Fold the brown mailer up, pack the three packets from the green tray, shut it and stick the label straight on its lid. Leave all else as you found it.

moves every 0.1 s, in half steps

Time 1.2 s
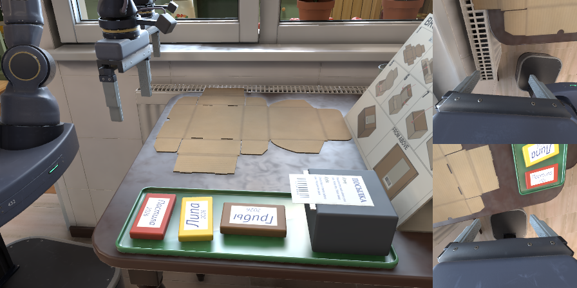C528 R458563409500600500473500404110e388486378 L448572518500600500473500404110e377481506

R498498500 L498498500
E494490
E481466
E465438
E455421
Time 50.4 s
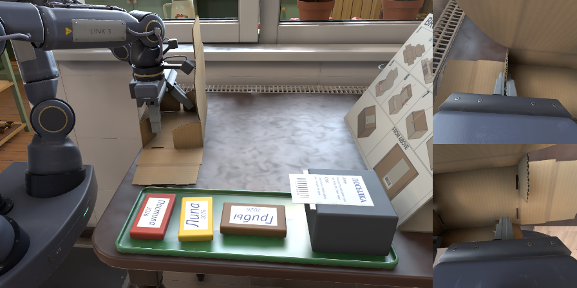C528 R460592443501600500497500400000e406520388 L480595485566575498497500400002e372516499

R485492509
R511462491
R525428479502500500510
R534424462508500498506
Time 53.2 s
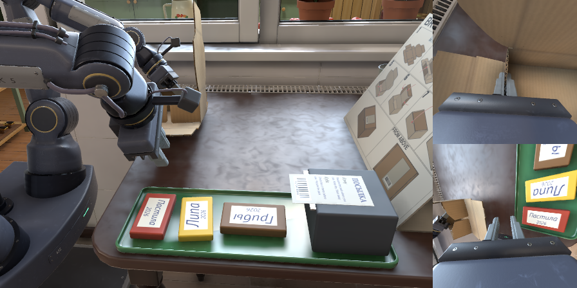C528 R473577389515585550497551414025e387518352 L480595486565571475497469405002e371518505

R494522532520502499500 L500500502492500500500
R492528540526502499500
R494528542526502499505
R496526544524502497500
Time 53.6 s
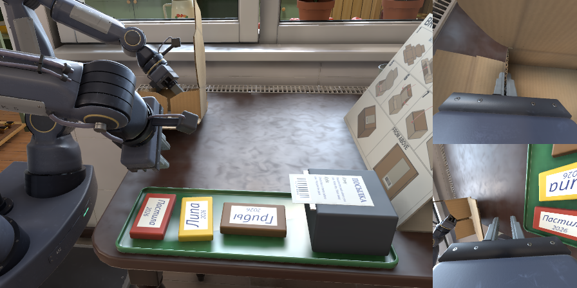C528 R472583397517575564496565424025e387518351 L480595486565571474497468405002e371518506

R498520544520502499500 L498500498500500500500
R498512528512500499500 L498502498512500499500
R499504512 L498502496522500499500
L498504496528500498500
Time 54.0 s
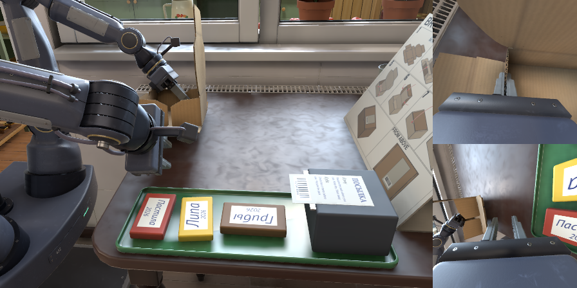C528 R472586402517570569497571429030e389519351 L480595486566573482497478402002e371518504

R500496504500500500515 L498506494530500498500
R501486524 L496506494530500498500
R501476550500500500518 L496508494530500498500
R500484566 L496508498520500499500
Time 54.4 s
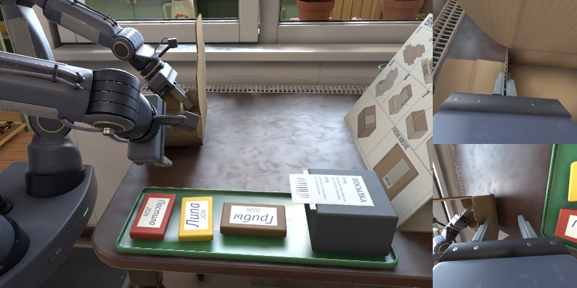C528 R472583408517570569497571429062e389519352 L480595485567574497497498400003e372516500

R500498568500500500505
R500502564
R501498560
R503496556
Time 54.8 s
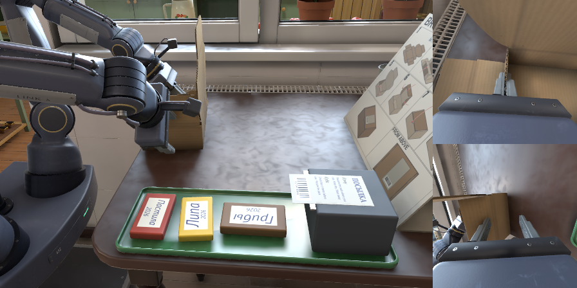C528 R473583421517570569497571429064e392518354 L480595485567574498497500400002e372516499

R501496554
R501496554
R501496554496500500500
R501498546486500499500 L498508500502500500500
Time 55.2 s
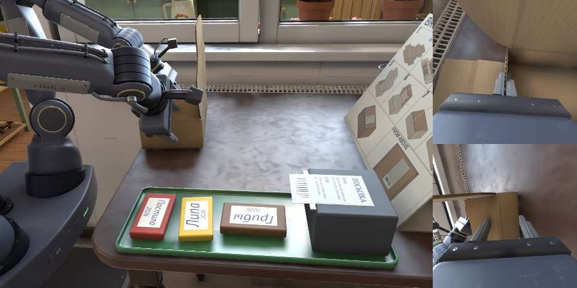C528 R474582431517572568496569428063e395518358 L480595485567574497497499400002e372516499

R502502538476502499495
R503508526470504496500
R503510516464504494492
R504512508462506492500
